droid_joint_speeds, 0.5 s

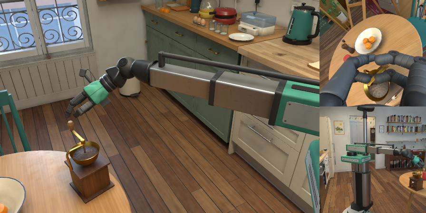R joints -78 143 177 52 -58 53, 76 945 1021, -55 66 -52, 83 35 -44, 0, tips 0 0 146, 18 11 108, -18 11 108, -18 -11 108. Torso joints 818. Camera -544 415 1500, 81 28 -52, 31 -95 -2

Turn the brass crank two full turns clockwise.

[-0.09, 0.022, 0.021, -0.48, -0.03, 0.37, 1.00, 0.000, 0.000, 0.000, 0.000, 0.000, 0.000, 0.000, 0.000, 0.000, 0.000, 0.000, 0.000, 0.000]
